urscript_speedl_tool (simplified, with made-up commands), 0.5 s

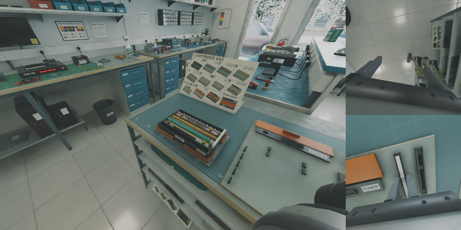R 653 400 235, 0 100 0, 75 0 -66, 17. L -478 212 14, 0 100 0, 91 0 42, 110. Base. Head -25 37. Camera 432, 0 60 80, 100 0 0

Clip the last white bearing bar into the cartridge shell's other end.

right: speedl(in_tool([-0.001, -0.004, -0.050, 0.00, 0.00, 0.00]), a=5)
right: rq_move(255)
left: speedl(in_tool([0.000, 0.000, 0.000, 0.00, 0.00, 0.00]), a=5)
left: rq_move(0)
set_base([0.000, 0.000, 0.000])
set_head([0.00, 0.00])
